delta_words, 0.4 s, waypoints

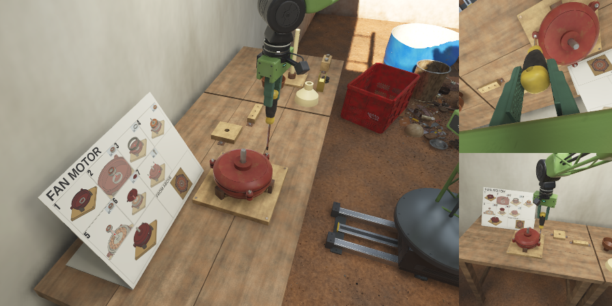R 111 464 753, 0 100 0, -52 0 -85, 32. Base. Camera 728, 0 65 76, 100 0 0

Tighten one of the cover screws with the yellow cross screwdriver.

R right 1 down 2 tipaway 0 close 32 B500500500
